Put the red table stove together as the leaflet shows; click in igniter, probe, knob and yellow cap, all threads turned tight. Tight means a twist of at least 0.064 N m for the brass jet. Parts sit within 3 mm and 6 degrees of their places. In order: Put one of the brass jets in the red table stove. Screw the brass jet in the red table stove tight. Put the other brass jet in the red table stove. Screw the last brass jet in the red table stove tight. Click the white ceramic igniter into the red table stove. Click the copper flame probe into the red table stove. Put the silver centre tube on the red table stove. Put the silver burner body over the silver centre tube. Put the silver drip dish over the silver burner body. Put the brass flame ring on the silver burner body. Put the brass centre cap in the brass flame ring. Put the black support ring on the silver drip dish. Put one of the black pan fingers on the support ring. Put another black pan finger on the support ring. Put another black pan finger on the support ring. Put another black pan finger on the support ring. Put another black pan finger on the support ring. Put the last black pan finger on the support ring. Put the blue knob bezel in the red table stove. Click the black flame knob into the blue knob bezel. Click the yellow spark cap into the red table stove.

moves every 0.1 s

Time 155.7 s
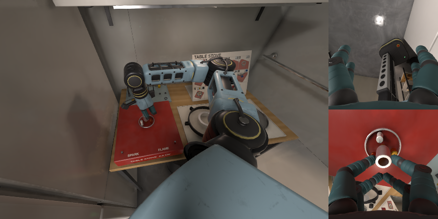C547 R483600343511599509449498586022t518481630i519519630m481506627r481493627e552548348 L407560163499600492472508596112t519566631i519434631m481434631r481566631e466531125 E450547

R501507499
hold
hold
hold
hold
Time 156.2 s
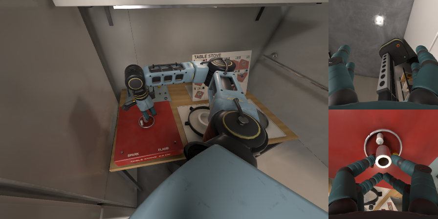C547 R483601342511599509449498586022t518481630i519519630m481506627r481493627e553549348 L407560163499600492472508596112t519566631i519434631m481434631r481566631e466531125 E450547

R501505500e500497501
R501509500
R501509500
R501507499
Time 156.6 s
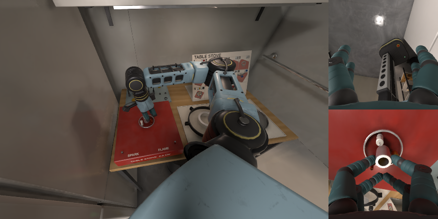C547 R483603343511599509449498586022t518481630i519519630m481506627r481493627e553548348 L407561163499600492472508596112t519566631i519434631m481434631r481566631e466531125 E450547

hold
R501502499
hold
hold
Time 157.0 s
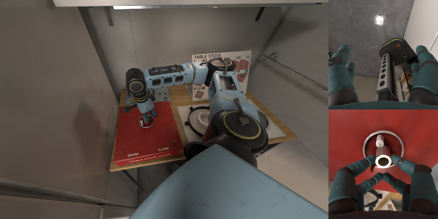C547 R483604342511599509449498586022t518481630i519519630m481506627r481493627e553548348 L407561163499600492472508596112t519566631i519434631m481434631r481566631e466531125 E450547

hold
Rt500505499i500491498m500498500r500502500
Rt500499500i500499500m500501500r500500501
Rt500498500i500502500m500502500r500498500
Rt500496500i500504500m500504500r500496500
Rt500495500i500506500m500511502r500490501
Rt500495500i500506500m500514503r500488502
Rt500498500i500502500m500513503r500488503
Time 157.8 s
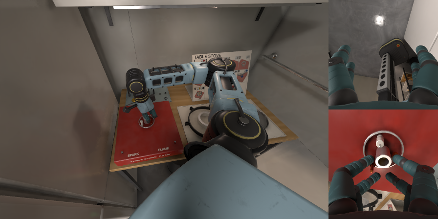C547 R483604342511599509449498586033t518476631i519525631m481514628r481485628e553548348 L407561163499600492472508596112t519566631i519434631m481434631r481566631e466531125 E450547

Rm500510502r500491502
hold
Rm500504501r500497501
Rr500498501
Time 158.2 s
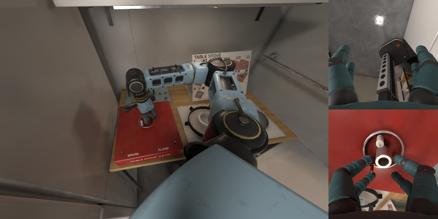C547 R483604342511599509449498586034t518475631i519526631m481525631r481475631e553548348 L407561163499600492472508596112t519566631i519434631m481434631r481566631e466531125 E450547

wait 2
R502485500
R506473501
R519473503
R534484505499501501500t500493500i500506500m500507500r500493500
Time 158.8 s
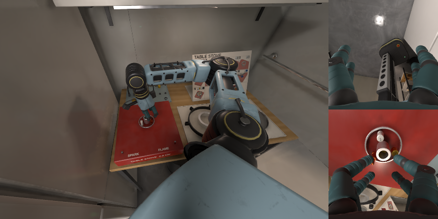C547 R485599343511599509449497586034t518475631i519526631m481525631r481475631e555547347 L407561163499600492472508596112t519566631i519434631m481434631r481566631e466531125 E450547

R546497506t500481500i500518500m500519500r500481500
R551506508498501502500t500470500i500529500m500530500r500470500
R553510508t500468501i500536500m500536500r500464500
R553512508498501502500
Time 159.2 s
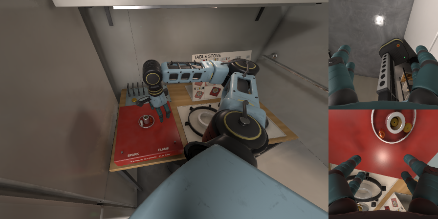C547 R499599345509599508450498586086t518448632i519550632m481550632r481450632e570547341 L407561163499600492472507596112t519566631i519434631m481434631r481566631e466531125 E450547

R552513509498501502500t501486500
R552513510i500506499
R553513511498501501500t500497499e544500458
R553513511498501502500e540501456
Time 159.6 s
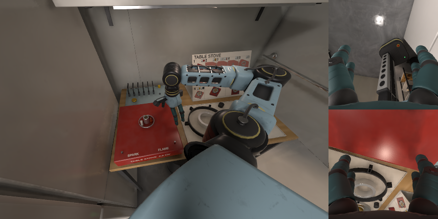C547 R513603348507600506450498587111t519434632i519566631m481566631r481434631e586547329 L407561163499600492472507596112t519566631i519434631m481434631r481566631e466531125 E450547

R554513510498502502500e538501452
R554513507498502502500
R554513505498501502500
R554513504498501502500
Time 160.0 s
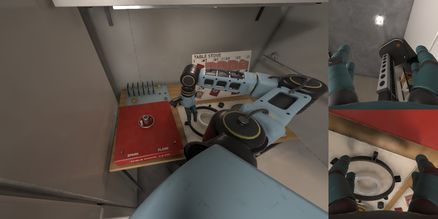C547 R531607351504600503452499588111t518434631i519566631m481566631r481434631e597547313 L407560163499600492472507596112t519566631i519434631m481434631r481566631e466531125 E450547

R554513504
R554513505499501501500e515499458
R553513505499501501500
R552513505499501501500
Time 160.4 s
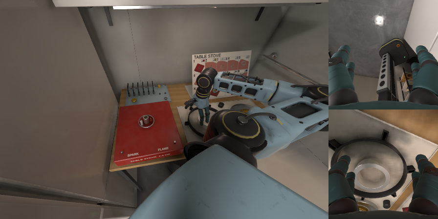C547 R548611352502600502452499588111t518434631i519566631m481566631r481434631e602546300 L407560163499600492472507596112t519566631i519434631m481434631r481566631e466531125 E450547

R549512506499501501500
R544511505499501501500
R531508504
R518505502
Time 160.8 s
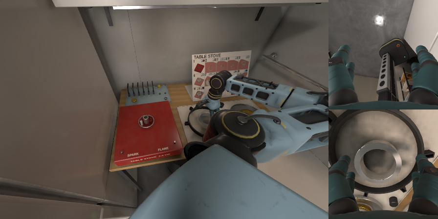C547 R561615354500600500453500588111t518434631i519566631m481566631r481434631e604546291 L407561163499600492472507596112t519566631i519434631m481434631r481566631e466531125 E450547

hold
hold
hold
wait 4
R498499501
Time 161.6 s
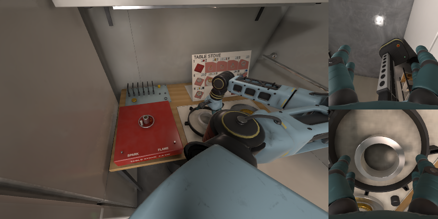C547 R564616354500600500453500588111t518434631i519566631m481566631r481434631e604546291 L407560163499600492472507596112t519566631i519434631m481434631r481566631e466531125 E450547

hold
hold
R499500500
hold
hold
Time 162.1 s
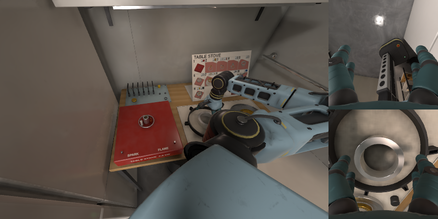C547 R564615354500600500453500588111t518434631i519566631m481566631r481434631e604546291 L407560163499600492472507596112t519566631i519434631m481434631r481566631e466531125 E450547

R502504497
R504509495e501504494
R505515495
R503519496
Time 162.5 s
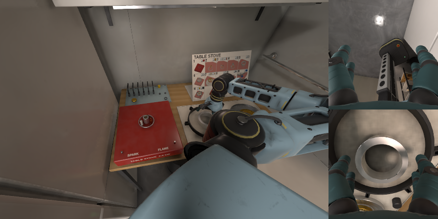C547 R565618353500600500453500588111t518434631i519566631m481566631r481434631e604546290 L407560163499600492472507596112t519566631i519434631m481434631r481566631e466531125 E450547

R501519498
R500517499
hold
hold
